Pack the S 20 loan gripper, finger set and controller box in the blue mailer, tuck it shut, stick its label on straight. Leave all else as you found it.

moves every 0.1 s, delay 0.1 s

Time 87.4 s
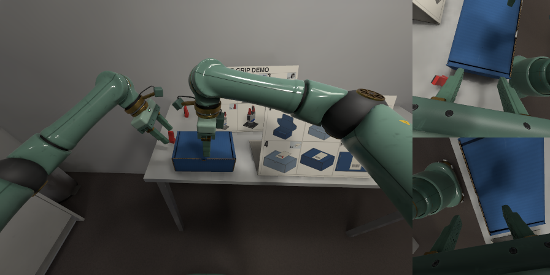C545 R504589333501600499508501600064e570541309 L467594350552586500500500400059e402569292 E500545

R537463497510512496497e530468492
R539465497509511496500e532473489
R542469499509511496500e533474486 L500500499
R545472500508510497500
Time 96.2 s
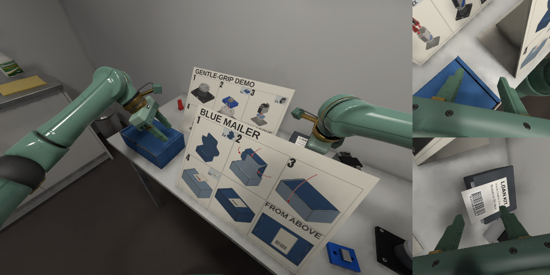C545 R590598337527589537553455572061e630542270 L466592350552586500500500400059e401568292 E500545

R503525505
R503521504
R505512506
R507504508500500500491
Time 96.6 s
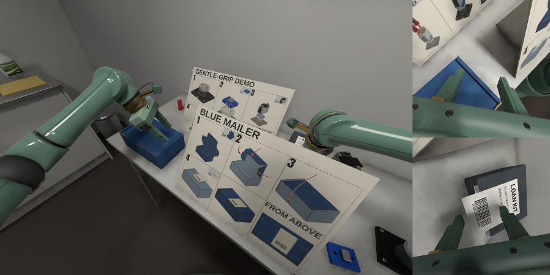C545 R591608340527589537553455572061e629546271 L466592350552586500500500400059e401568292 E500545

R504498505
R500495500500500500480
R500493499
R499495498501500500485
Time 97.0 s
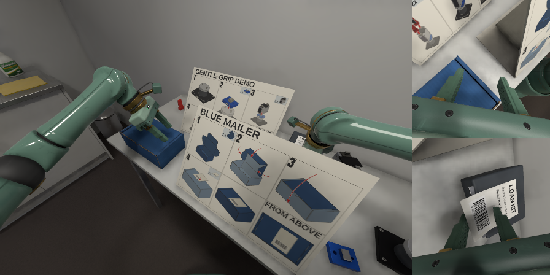C545 R593607341527589536552455572041e629547271 L466592350552586500500500400059e401568292 E500545

R497494497
R497495496500500500486
R497495496
R498496497
